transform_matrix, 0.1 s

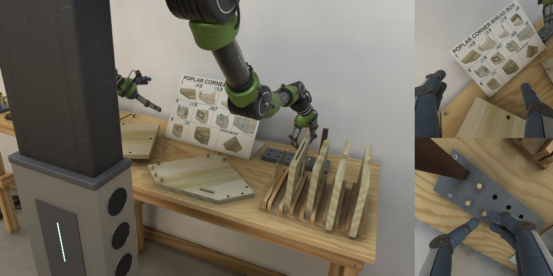R 697 -369 56, 0 0 -100, -67 75 0, 18, tips 0 -18 146, 12 17 147, -12 17 146. L 501 205 233, 86 -33 -40, -50 -67 -54, 126, tips 0 75 145, 12 -74 147, -12 -74 147. Base. Camera -595 -559 654, 82 39 -42, 44 -90 2
right matrix: -0.746 -0.666 -0.002 0.697 -0.666 0.746 0.004 -0.369 -0.002 0.004 -1.000 0.056; gripper: 0.018; thumb: 0.000 -0.018 0.146; index: 0.012 0.017 0.147; middle: -0.012 0.017 0.146
left matrix: 0.090 -0.505 0.859 0.501 -0.664 -0.673 -0.326 0.205 0.743 -0.540 -0.395 0.233; gripper: 0.126; thumb: 0.000 0.075 0.145; index: 0.012 -0.074 0.147; middle: -0.012 -0.074 0.147
base: 0.000 0.000 0.000

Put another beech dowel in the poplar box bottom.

right matrix: -0.746 -0.666 -0.001 0.698 -0.666 0.746 0.005 -0.368 -0.003 0.005 -1.000 0.055
